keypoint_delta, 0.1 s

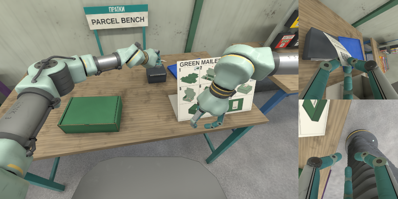R 188 418 261, -9 99 -6, 0 -6 -100, 34, tips 0 -26 147, 22 12 147, -22 13 147. L 50 398 647, 51 50 70, 29 -87 40, 0, tips 0 6 146, 5 -6 146, -7 -5 145. Base. Head 0 48. Camera 588, 0 75 67, 100 0 0

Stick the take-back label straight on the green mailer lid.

R502500500499501504500500495t500500500i500500500m500500500 L502500500501496502498504498t500488493i486511490m514509491 B500505508
